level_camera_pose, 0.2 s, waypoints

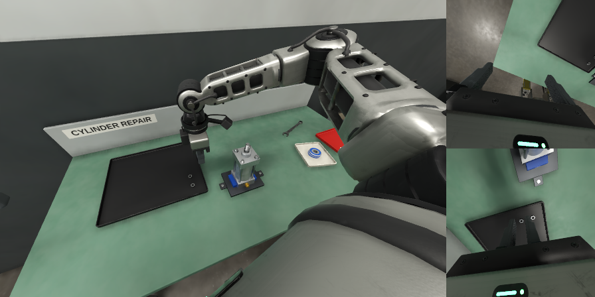R -74 364 326, -1 100 1, 29 1 -96, 20. L -409 224 77, 0 100 0, 84 0 54, 110. Base. Head -33 45. Camera 477, 0 71 71, 100 0 0
R481591331499600501529501404020 L398556269500600500584500554110 B500500500 E500500

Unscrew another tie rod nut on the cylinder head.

R487586332500600500496500400020 E501500
